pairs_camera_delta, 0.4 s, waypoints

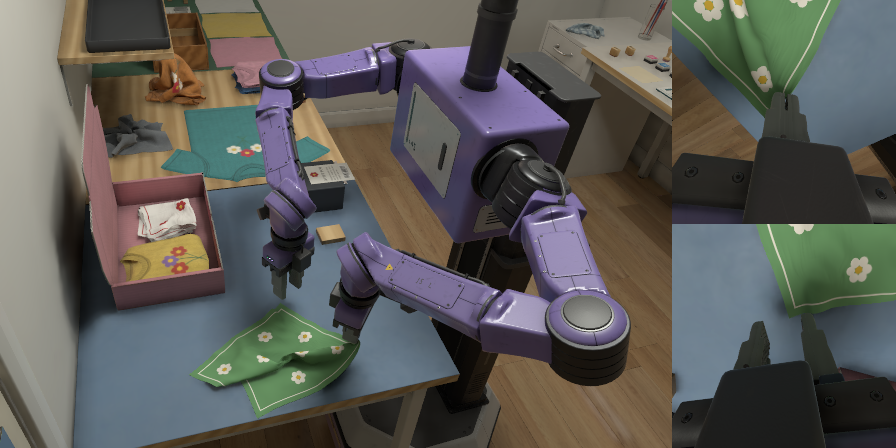R -98 125 1135, -8 76 64, -67 43 -60, 33. L 29 202 1035, -8 68 73, 40 -65 65, 1. Base. Camera 896, 7 -76 -64

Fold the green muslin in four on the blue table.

R: position x=-5 y=+39 z=+28 rotation rx=-1.0 ry=-4.4 rz=-2.4 | L: position x=-1 y=+0 z=+0 rotation rx=-0.2 ry=-0.6 rz=+0.2 grip=-1 | base forward=+0 left=+0 turn_left=+0.0
